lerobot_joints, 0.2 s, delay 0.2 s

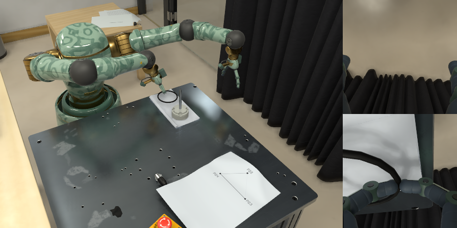R joints 130 -16 -97 95 93 -58 -56, 317 241 23, 8 37 -93, -98 19 -1, 1, tips 0 -7 84, 0 5 85. L joints -35 103 67 73 94 -100 -6, 436 475 70, 1 0 -100, -100 2 -1, 83, tips 0 50 96, 0 -49 97. Torso joints 18. Camera 1238 -247 761, -67 38 -63, 50 87 0
{"right_j1.pos": 129.6, "right_j2.pos": -16.4, "right_j3.pos": -96.7, "right_j4.pos": 94.8, "right_j5.pos": 93.5, "right_j6.pos": -58.4, "right_j7.pos": -56.1, "right_grip.pos": 1, "right_thumb_x.pos": 0.0, "right_thumb_y.pos": -7.1, "right_thumb_z.pos": 84.1, "right_index_x.pos": 0.0, "right_index_y.pos": 4.8, "right_index_z.pos": 84.6, "left_j1.pos": -34.8, "left_j2.pos": 103.2, "left_j3.pos": 66.6, "left_j4.pos": 73.4, "left_j5.pos": 94.0, "left_j6.pos": -100.5, "left_j7.pos": -5.6, "left_grip.pos": 100, "left_thumb_x.pos": 0.0, "left_thumb_y.pos": 49.5, "left_thumb_z.pos": 96.4, "left_index_x.pos": 0.0, "left_index_y.pos": -48.8, "left_index_z.pos": 96.7, "t1.pos": 18.4}

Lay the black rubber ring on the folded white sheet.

{"right_j1.pos": 127.6, "right_j2.pos": -17.4, "right_j3.pos": -98.9, "right_j4.pos": 94.2, "right_j5.pos": 91.2, "right_j6.pos": -56.9, "right_j7.pos": -55.2, "right_grip.pos": 0, "right_thumb_x.pos": 0.0, "right_thumb_y.pos": -2.9, "right_thumb_z.pos": 81.0, "right_index_x.pos": 0.0, "right_index_y.pos": -2.0, "right_index_z.pos": 80.4, "left_j1.pos": -34.8, "left_j2.pos": 103.2, "left_j3.pos": 66.6, "left_j4.pos": 73.4, "left_j5.pos": 94.0, "left_j6.pos": -100.5, "left_j7.pos": -5.6, "left_grip.pos": 100, "left_thumb_x.pos": 0.0, "left_thumb_y.pos": 50.0, "left_thumb_z.pos": 96.6, "left_index_x.pos": 0.0, "left_index_y.pos": -49.4, "left_index_z.pos": 97.0, "t1.pos": 18.4}
